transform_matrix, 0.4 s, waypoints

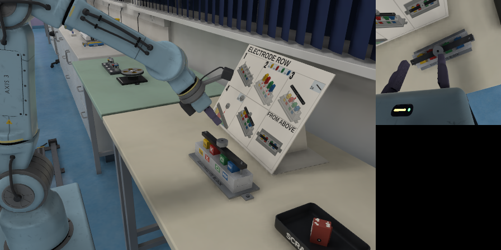R 517 -106 162, 60 -14 -79, -22 -98 0, 62. Base. Camera 153 -728 484, 38 82 -43, 91 -42 -1
matrix: 0.767 -0.221 0.602 0.517 -0.174 -0.975 -0.137 -0.106 0.617 0.000 -0.787 0.162; gripper: 0.062
base: 0.000 0.000 0.000

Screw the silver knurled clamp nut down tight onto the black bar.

matrix: 0.713 -0.216 0.667 0.515 -0.162 -0.976 -0.143 -0.103 0.682 -0.006 -0.731 0.165; gripper: 0.065
